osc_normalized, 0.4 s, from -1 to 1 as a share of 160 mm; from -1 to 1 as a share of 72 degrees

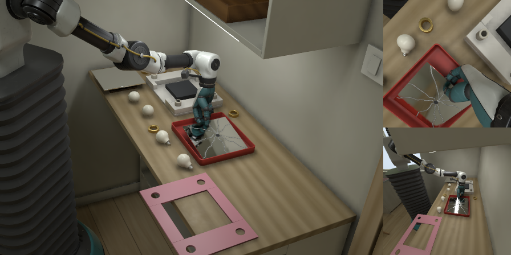R 390 -554 45, -47 -59 -66, 28 61 -74, 0, tips 16 48 121, 24 64 125, 6 60 125, -10 43 56, -22 42 51. Base. Camera -1045 -1075 1033, 77 31 -55, 41 -91 6

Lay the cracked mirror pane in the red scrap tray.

[-0.019, -0.013, -0.030, 0.034, -0.119, -0.082, 0.88, 0.017, -0.082, 0.029, 0.000, 0.043, 0.010, 0.008, 0.061, 0.022, 0.000, 0.000, 0.000, 0.000, 0.000, 0.000, 0.000, 0.000, 0.000]
